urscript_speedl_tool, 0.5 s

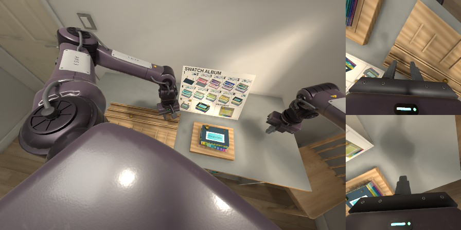R 493 591 267, 0 100 0, 85 0 -53, 0. L -24 629 376, 1 100 0, -97 1 -26, 37. Base. Head 39 58. Camera 752, 0 85 52, 100 0 0

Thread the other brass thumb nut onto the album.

speedl(in_tool([0.000, 0.000, 0.000, 0.00, 0.00, 0.00]), a=5) # right
rq_move(255) # right
speedl(in_tool([-0.094, 0.153, 0.019, 0.00, -0.01, -1.81]), a=5) # left
rq_move(170) # left
set_base([0.000, 0.000, 0.000])
set_head([0.00, 0.00])
